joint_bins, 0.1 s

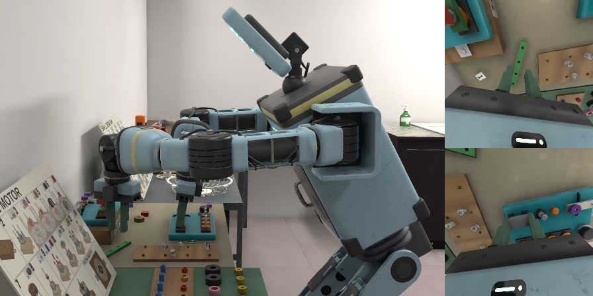R joints 117 1 -95 93 78 -90 93, 449 65 853, 15 -8 -98, 0 -100 8, 37. L joints 117 26 -91 74 88 -87 -67, 609 161 864, 0 0 -100, -90 43 0, 26. Torso joints 372. Base. Camera 446 1525 1297, -8 -98 -16, -100 7 2

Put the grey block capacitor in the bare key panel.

127 130 130 129 128 130 129 60 128 128 128 128 128 128 128 59 128 128 128 128
